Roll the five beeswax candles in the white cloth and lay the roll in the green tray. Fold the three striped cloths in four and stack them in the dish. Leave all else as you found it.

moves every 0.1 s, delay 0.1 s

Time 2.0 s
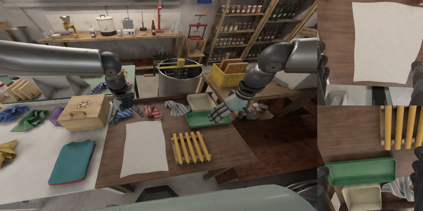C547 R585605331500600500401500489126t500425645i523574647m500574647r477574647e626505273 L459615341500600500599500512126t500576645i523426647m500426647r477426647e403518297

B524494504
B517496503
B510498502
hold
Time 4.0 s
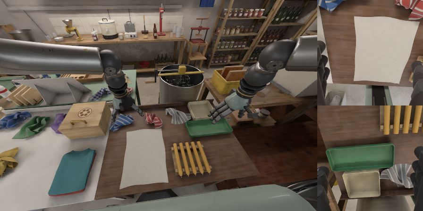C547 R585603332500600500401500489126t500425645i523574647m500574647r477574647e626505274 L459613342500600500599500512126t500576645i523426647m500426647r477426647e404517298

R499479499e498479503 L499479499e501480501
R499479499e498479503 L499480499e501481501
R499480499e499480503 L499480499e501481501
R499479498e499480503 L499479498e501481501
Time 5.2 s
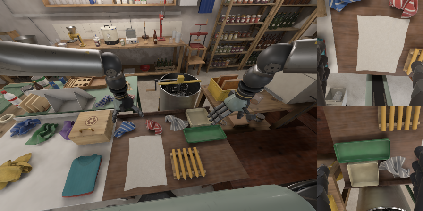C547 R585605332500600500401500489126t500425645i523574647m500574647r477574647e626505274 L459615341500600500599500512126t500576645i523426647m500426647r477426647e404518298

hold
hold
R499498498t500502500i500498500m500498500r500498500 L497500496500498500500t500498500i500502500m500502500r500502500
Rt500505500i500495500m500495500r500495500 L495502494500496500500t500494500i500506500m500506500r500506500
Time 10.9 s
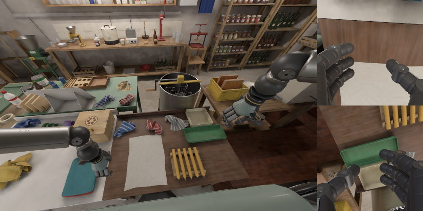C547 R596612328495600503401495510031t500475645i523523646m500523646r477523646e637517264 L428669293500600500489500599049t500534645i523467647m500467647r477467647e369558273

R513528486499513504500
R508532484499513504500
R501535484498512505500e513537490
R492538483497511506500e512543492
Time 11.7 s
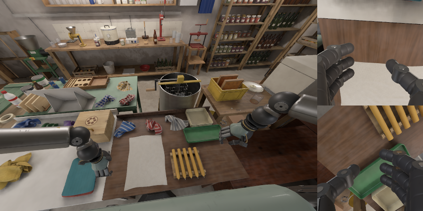C547 R593644317479598499412481543031t500475645i523523646m500523646r477523646e645553259 L428669293499600500489499599049t500534645i523467647m500467647r477467647e369558274

R451538486496500505500e491550519
R448532488497497504500e487544524
R445529486496495503500e483542528
R445525487497494501500e478538533
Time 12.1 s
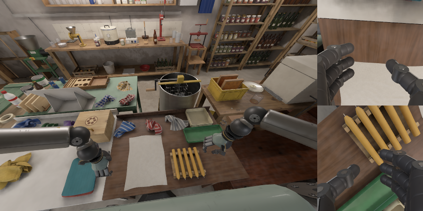C547 R571660311472596492412478543031t500475645i523523646m500523646r477523646e640573269 L428669293499600500489500599049t500534645i523467647m500467647r477467647e369558273

R447520488498492500500e475532536
R451516489499490499500e473526537
R456513489501489498500e471520537
R462511490502488496500e471513537
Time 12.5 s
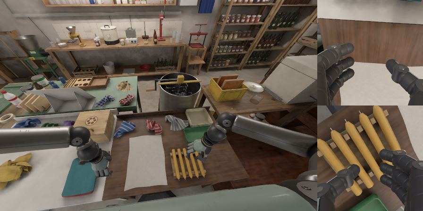C547 R548669306474595486407479531031t500475645i523523646m500523646r477523646e628585284 L428669293499600500489500599049t500534645i523467647m500467647r477467647e369558273

R467509490503488495500e469508537
R473507493504488495500e469503535
R479506495505488495500e469500532
R485505497505489494500e472497529
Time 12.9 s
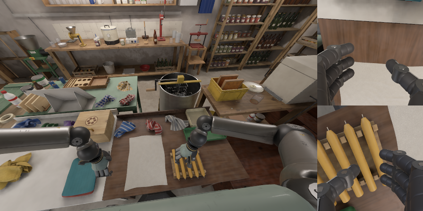C547 R535673303484598487402485512031t500475645i523523646m500523646r477523646e615587300 L428669293499600500489500599049t500534645i523467647m500467647r477467647e369558273

R490503498506490494500e473494526
R493502500506491494500e476494522
R496502502505492495500e478492519
R498502502505493495500e482493516
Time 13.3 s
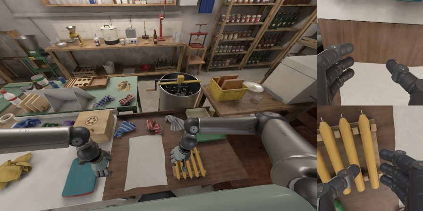C547 R531675302494600494400494497031t500475645i523523646m500523646r477523646e604584310 L428669293500600500489500599049t500534645i523467647m500467647r477467647e369558273

R499501502504494496500e485494512
R500500502503496497500
R501500502502497498500e493496506
hold
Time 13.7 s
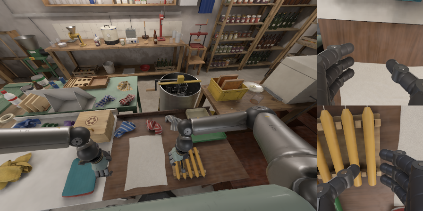C547 R530676304500600499401500489031t500475645i523523646m500523646r477523646e599582313 L428669293500600500489500599049t500534645i523467647m500467647r477467647e369558273

hold
hold
R499504499501501498500e491500505
R498511500501501496500t500502500e482500509
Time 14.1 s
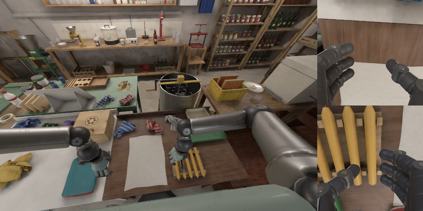C547 R530676304501600500401501488031t500475645i523523646m500523646r477523646e597582315 L428669293500600500489500599049t500534645i523467647m500467647r477467647e369558273

R497517501501501494500t500505499i500498500m500498500r500498500e474500512
R497520501502502493500t500501500i500501500m500501500r500501500e468502512
R498518500502501493500t500504499i500498500m500498500r500498500e470503510
R499513500501501495500t500499501i500500501m500500501r500500501e476501507
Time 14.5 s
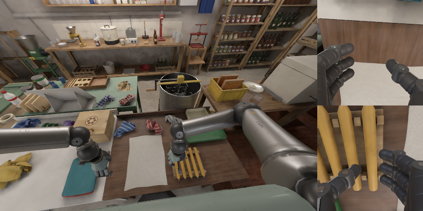C547 R529684305510600501401510490028t500477644i523522646m500522646r477522646e585583319 L428669293500600500489500599049t500534645i523467647m500467647r477467647e369558273

R500506500 L501499499
R501501499500500499500
R501500498t500499500
hold
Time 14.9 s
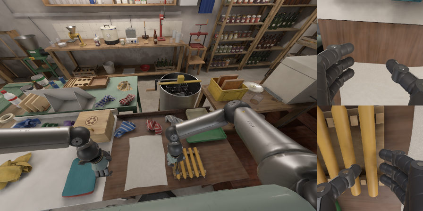C547 R529687305514599502401514491028t500477645i523522647m500522647r477522647e582583320 L428669293500600500489500599049t500534645i523467647m500467647r477467647e369558273

hold
hold
R501500500
hold
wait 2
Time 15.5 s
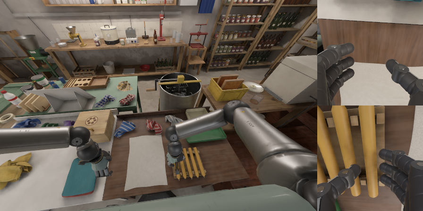C547 R529687305514599502401514491029t500476645i523522647m500522647r477522647e582583320 L428669293500600500489500599049t500534645i523467647m500467647r477467647e369558273

R501500499
R501501499e498496502
R501502499e496494504
R501503499e495494504
R501504499e497497502
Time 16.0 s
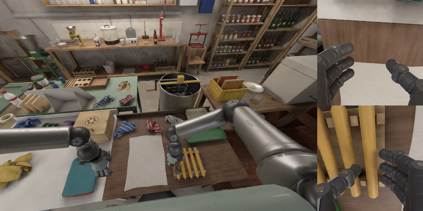C547 R529688305514599502401514491029t500476645i523522647m500522647r477522647e580581321 L428669293500600500489500599049t500534645i523467647m500467647r477467647e369558273

R501504500
R502505499
R502505499
R501505499
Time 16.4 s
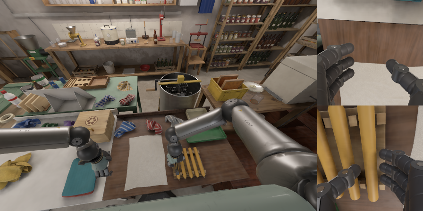C547 R529690305514599502401514491029t500476645i523522647m500522647r477522647e580582321 L428669293500600500489500599049t500534645i523467647m500467647r477467647e369558273

R501505499
R501505499
R501503499
R501502499
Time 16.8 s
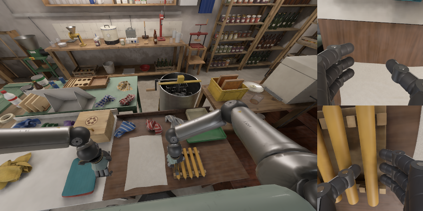C547 R529692305514599502401514491028t500477645i523522647m500522647r477522647e580583320 L428669293500600500489500599049t500534645i523467647m500467647r477467647e369558273

hold
hold
hold
R502500499t500502501i500496500m500496500r500496500
R503501499t500504500i500494499m500494499r500494499
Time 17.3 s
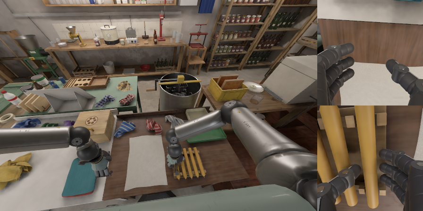C547 R529693305514599502401514491027t500477645i523522647m500522647r477522647e580583320 L428669293500600500489500599049t500534645i523467647m500467647r477467647e369558273

Rt500504500
R502500499t500505500i500494500m500494500r500494500
Rt500501500i500499500m500499500r500499500
Rt500504498i500498499m500498499r500498499
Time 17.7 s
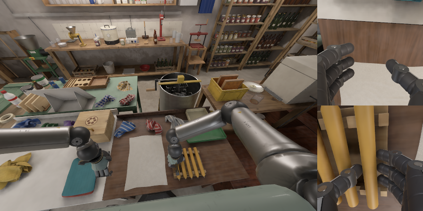C547 R530693305514599502401514491020t500480645i523517647m500517647r477517647e580583320 L428669293500600500489500599049t500534645i523467647m500467647r477467647e369558273

Rt500508497i500496498m500496498r500496498
Rt500511496i500495498m500495498r500495498
hold
Ri500494498m500494498r500494498
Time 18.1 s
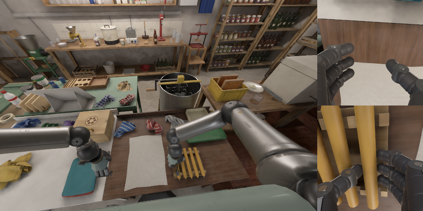C547 R530693305514599502401514491019t500481644i523517647m500517647r477517646e580583320 L428669293500600500489500599049t500534645i523467647m500467647r477467647e369558273

hold
hold
R500494499
R500489499
R498484500499498500500
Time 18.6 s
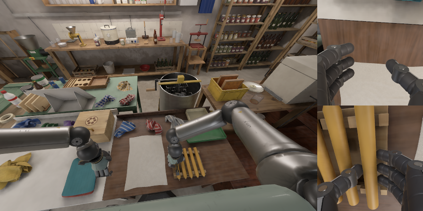C547 R530691305514599502401514491019t500481644i523517646m500517646r477517646e581582321 L428669293500600500489500599049t500534645i523467647m500467647r477467647e369558273

R494481501499495500500
R488483503500490501500
R486489503500486501500
R484493503499485501500
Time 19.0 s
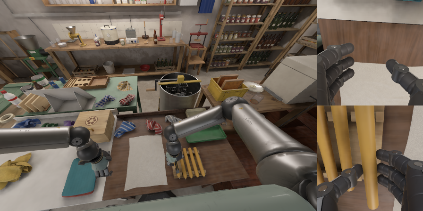C547 R525684306512599503404513477019t500481644i523517646m500517646r477517646e577578323 L428669293500600500489500599049t500534645i523467647m500467647r477467647e369558273

R484495503499486501500e486493505
R484496504500485501500
R484496504500485501500
R484496503500485501500
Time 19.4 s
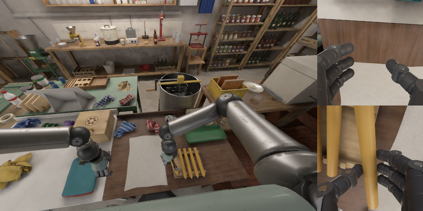C547 R518683308510599504411511455019t500481644i523517646m500517646r477517646e571576324 L428670293500600500489500599049t500534645i523467647m500467647r477467647e369558273

R484497503500485501500
R484498502501485501500
R484499502501485500500
R484500502501485500500
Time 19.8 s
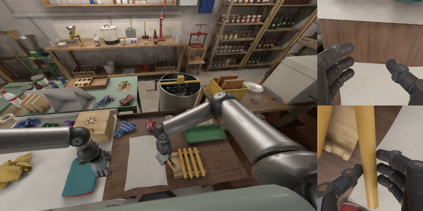C547 R510682309508599507424511436019t500481644i523517646m500517646r477517646e564575325 L428669293500600500489500599049t500534645i523467647m500467647r477467647e369558273

R484500501501485500500
R484499501501485500500
R484499502501486500500
R483500502501486500500
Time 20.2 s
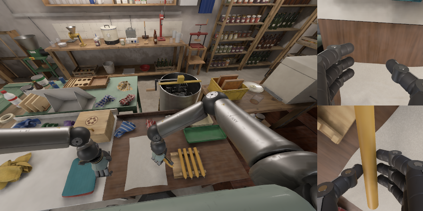C547 R503682310507599510440512421019t500481644i523517646m500517646r477517646e557575325 L428669293500600500489500599049t500534645i523467647m500467647r477467647e369558273

R484500502501485500500e481495500
R484499501501485500500
R484500501501485500500
R484500502501485500500
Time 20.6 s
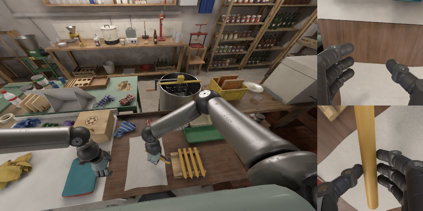C547 R495683311504599513460514409019t500481644i523517646m500517646r477517646e550573325 L428669293500600500489500599049t500534645i523467647m500467647r477467647e370558273

R484499502501485500500
R483499502501485500500
R484500501501486499500
R484500501501485499500
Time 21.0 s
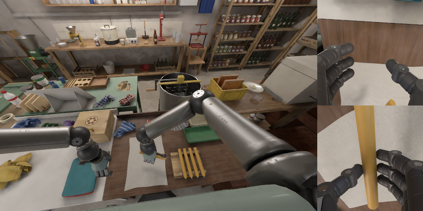C547 R487683312502599515481515403019t500481644i523517646m500517646r477517646e543572324 L428669293500600500489500599049t500534645i523467647m500467647r477467647e370558273

R484500501501485500500
R484501502501485500500
R485503501501486500500
R488509501501489500500
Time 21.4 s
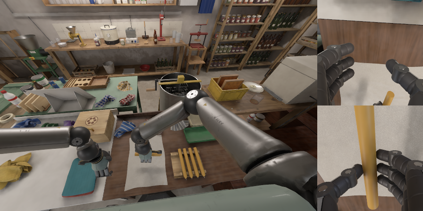C547 R480684313499599516504516401019t500481644i523517646m500517646r477517646e538571323 L428669293500600500489500599049t500534645i523467647m500467647r477467647e370558273

R492515501501492500500
R496515500
R500511499
R502505499500499501500
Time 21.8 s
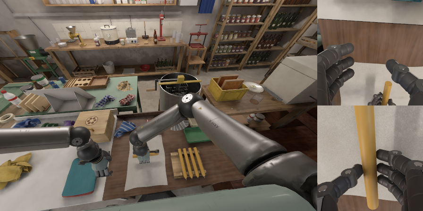C547 R477690313498599517511517402019t500481644i523517646m500517646r477517646e535575321 L428669293500600500489500599049t500534645i523467647m500467647r477467647e370558273

R502501499
hold
hold
R501501499498501499500
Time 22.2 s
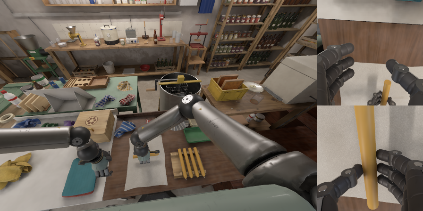C547 R477691313497599517512517402019t500481644i523517646m500517646r477517646e535575321 L428669293500600500489500599049t500534645i523467647m500467647r477467647e370558273

R501503499496501499500
R501506500493500499500
R502508500491500499500
R502507500493500499500
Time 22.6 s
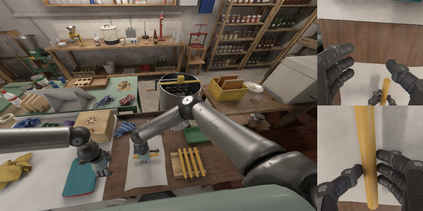C547 R477694313499600507512507401019t500481644i523517646m500517646r477517646e536577321 L428669293500600500488500599049t500534645i523467647m500467647r477467647e370558273

R501504500495500499500
R501501499497500500500
hold
hold
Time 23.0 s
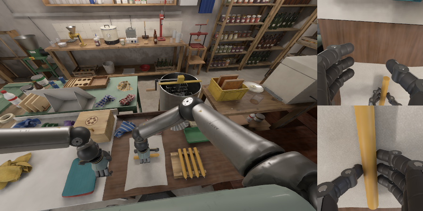C547 R478695313500600502512502401019t500481644i523517646m500517646r477517646e536578321 L428669293500600500489500599049t500534645i523467647m500467647r477467647e370558273

hold
hold
R501500500
hold
R501501499
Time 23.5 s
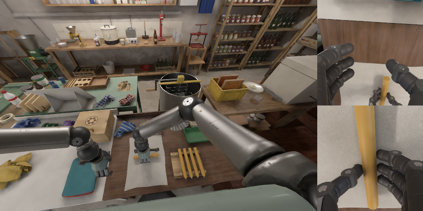C547 R478695313500600502512502401019t500481644i523517646m500517646r477517646e536578321 L428669293500600500489500599049t500534645i523467647m500467647r477467647e370558273

hold
R501501499
R501501499
R501502499
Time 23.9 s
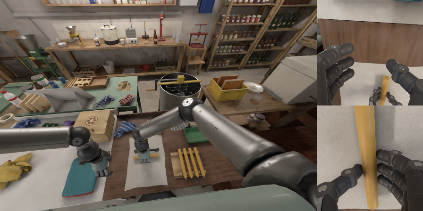C547 R478696313500600502512502401019t500481644i523517646m500517646r477517646e536579320 L428669293500600500489500599049t500534645i523467647m500467647r477467647e370558273

R501502499
R501502499
R501501499
R501501499
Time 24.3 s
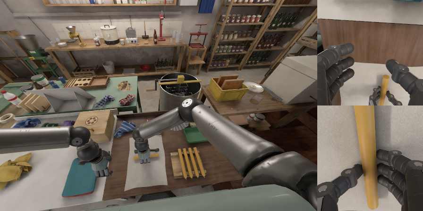C547 R477697313500600502512502401019t500481644i523517646m500517646r477517646e536580320 L428669293500600500489500599049t500534645i523467647m500467647r477467647e370558273

R501502499
R501499499
hold
hold
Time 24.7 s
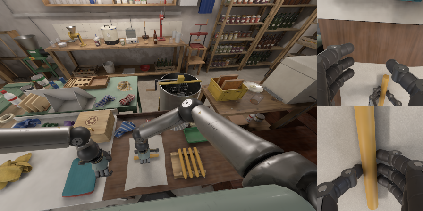C547 R477697313500600502512502401019t500481645i523517646m500517646r477517646e536580320 L428669293500600500489500599049t500534645i523467647m500467647r477467647e370558273

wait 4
Rt500508497i500496499m500496499r500496499
Rt500503499i500500499m500500499r500500499
Rt500497500i500504500m500504500r500504500
Rt500495500i500504500m500505500r500505500
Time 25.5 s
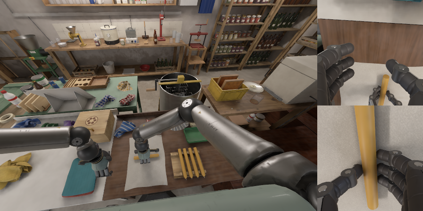C547 R477697313500600502512502401021t500480645i523519646m500519646r477518646e536580320 L428669293500600500489500599049t500534645i523467647m500467647r477467647e370558273

Ri500504500
hold
Ri500501500
hold
hold
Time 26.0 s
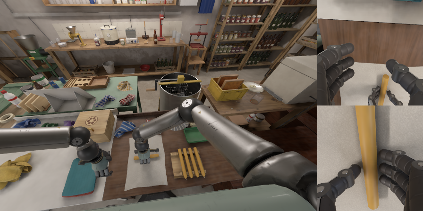C547 R477697313500600502512502401029t500476645i523522646m500522646r477522646e536580320 L428669293500600500489500599049t500534645i523467647m500467647r477467647e370558273

R501494499
R502486499
R503478499500501500500
R505474498500503500500
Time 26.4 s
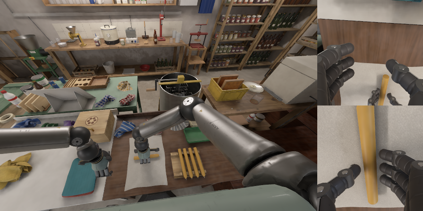C547 R478692313500600502511502401029t500476645i523522646m500522646r477522646e538576322 L428669293500600500489500599049t500534645i523467647m500467647r477467647e370558273

R512479497500508499500
R520485497501514499500
R524492496502518499500
R524495496502518499500
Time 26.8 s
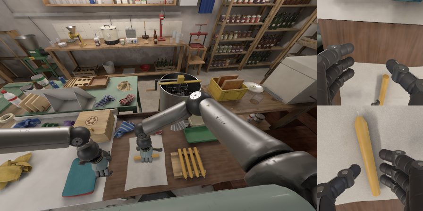C547 R485685312501600503492504400029t500476645i523522646m500522646r477522646e545574324 L428669293500600500489500599049t500534645i523467647m500467647r477467647e370558273

R524497496501517499500
R524497496501517500500
R525497496501518500500
R524497496501518499500e517500501
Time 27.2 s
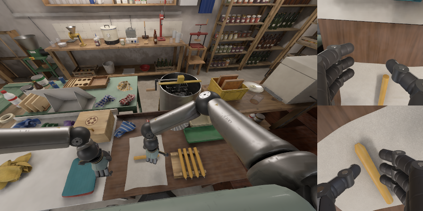C547 R495684311503600505466505406029t500476645i523522646m500522646r477522646e554575325 L428669293500600500489500599049t500534645i523467647m500467647r477467647e370558273

R524497496501518499500e515499501
R524497496502518499500
R524497496502518499500
R524497496501517499500
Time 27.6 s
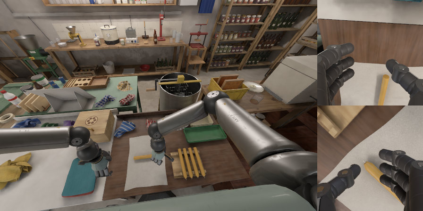C547 R506682310506600506441508419029t500476645i523522646m500522646r477522646e562575325 L428669293500600500489500599049t500534645i523467647m500467647r477467647e369558273

R524497496501517499500
R524497496501517499500
R524497496501518499500
R524497497502518499500
